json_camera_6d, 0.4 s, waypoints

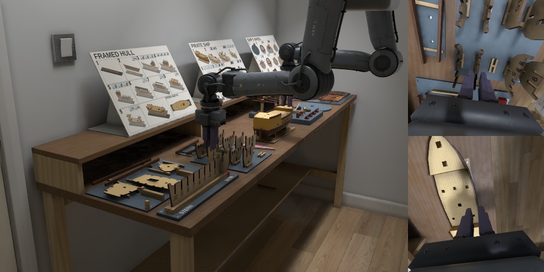R 342 -135 1642, 0 96 28, 86 14 -49, 16. L 22 30 1359, 1 96 27, 85 14 -50, 16. Base. Camera 1277, -1 -96 -28
{"right": {"position": [0.342, -0.135, 1.642], "rotation": [0.509, -0.240, 0.827, 0.861, 0.138, -0.490], "gripper": 0.016}, "left": {"position": [0.022, 0.030, 1.359], "rotation": [0.521, -0.237, 0.820, 0.853, 0.139, -0.503], "gripper": 0.016}, "base": [0.000, 0.000, 0.000]}

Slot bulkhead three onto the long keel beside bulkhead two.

{"right": {"position": [0.342, -0.135, 1.643], "rotation": [0.509, -0.239, 0.827, 0.861, 0.138, -0.490], "gripper": 0.016}, "left": {"position": [0.022, 0.039, 1.361], "rotation": [0.521, -0.237, 0.820, 0.853, 0.141, -0.502], "gripper": 0.000}, "base": [0.000, 0.000, 0.000]}
